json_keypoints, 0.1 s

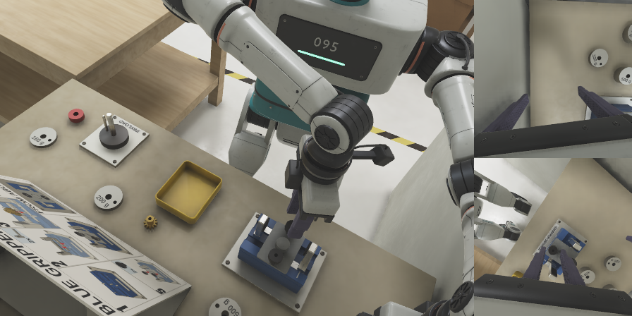R 452 55 113, 0 0 -100, 96 29 0, 38. L 626 241 99, 0 0 -100, 0 -100 0, 128. Camera 811 6 702, -60 -13 -79, -34 93 10
{"right": {"points": [452.6, 54.6, 232.9, 424.6, 46.3, 112.9, 480.3, 63.1, 112.8]}, "left": {"points": [625.8, 241.1, 218.9, 625.7, 167.1, 98.9, 625.6, 315.1, 98.9]}}

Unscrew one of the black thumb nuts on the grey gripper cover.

{"right": {"points": [453.5, 54.7, 220.1, 425.4, 46.4, 100.2, 481.1, 63.1, 100.1]}}
